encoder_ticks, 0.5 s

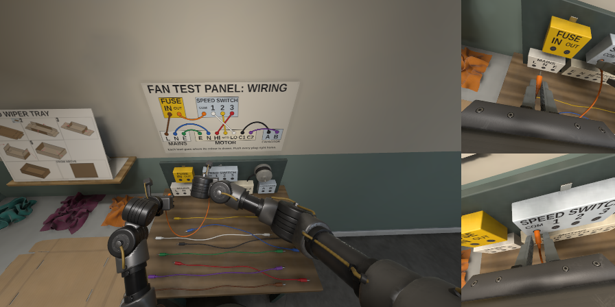R joints 49 -8 -70 71 -10 -78 -101, 629 109 1046, 71 3 -71, 4 -100 0, 21. L joints 5 -9 19 124 -37 -82 -162, 527 278 1057, 70 2 -71, 3 -100 1, 10. Torso joints 937. Base. Head 0 40. Camera 135 0 1642, 77 0 -64, 0 -100 0
2609,1961,1254,2861,1929,1155,895,21,2104,1950,2264,3463,1627,1113,209,10,937,0,0,2048,2048,2504

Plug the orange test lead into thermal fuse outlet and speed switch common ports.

2559,2013,1230,3091,1920,970,941,21,2110,2150,2028,3446,1686,1120,455,0,937,0,0,2048,2048,2504
